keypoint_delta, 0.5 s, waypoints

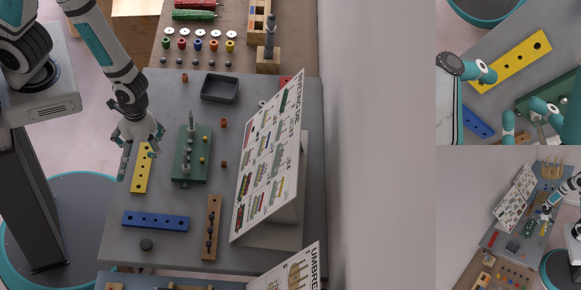R -218 1255 975, 0 100 0, 100 0 -8, 53, tips 0 -34 136, 113 -37 129, 20 28 135, -20 28 135, -112 -37 129. Base. Camera 1346, 0 79 62, 100 0 0

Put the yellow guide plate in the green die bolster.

R498596500500499500500499500t500500499i500500500m500500500r500500500l500500500 B500500500
